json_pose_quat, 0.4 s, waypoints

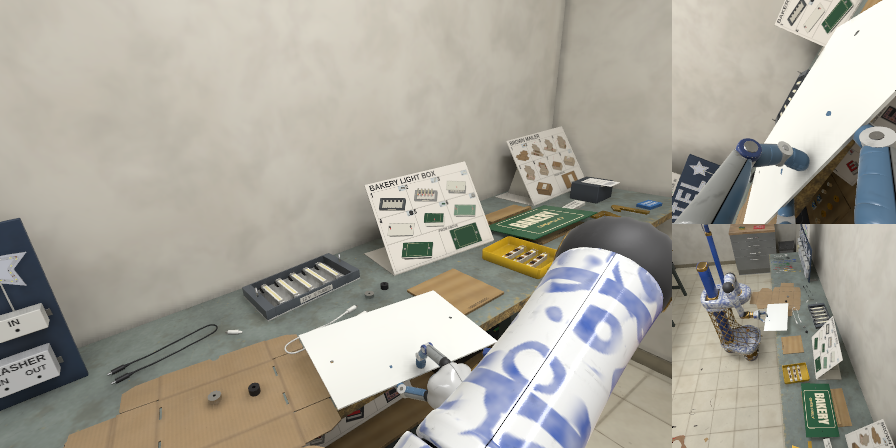R 407 -344 91, 99 -13 3, 3 2 -100, 75, tips 0 19 119, 48 33 147, -49 33 148. Base. Camera -37 46 594, 81 -45 -36, -52 -85 -10
{"arm": {"position": [0.407, -0.344, 0.091], "rotation": [0.479, -0.454, 0.529, -0.533], "gripper": 0.075, "thumb": [0.000, 0.019, 0.119], "index": [0.048, 0.033, 0.147], "middle": [-0.049, 0.033, 0.148]}, "base": [0.000, 0.000, 0.000]}

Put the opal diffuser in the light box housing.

{"arm": {"position": [0.407, -0.343, 0.092], "rotation": [0.481, -0.452, 0.527, -0.535], "gripper": 0.059, "thumb": [0.000, 0.036, 0.079], "index": [0.038, 0.002, 0.145], "middle": [-0.038, 0.002, 0.146]}, "base": [0.002, -0.012, 0.000]}
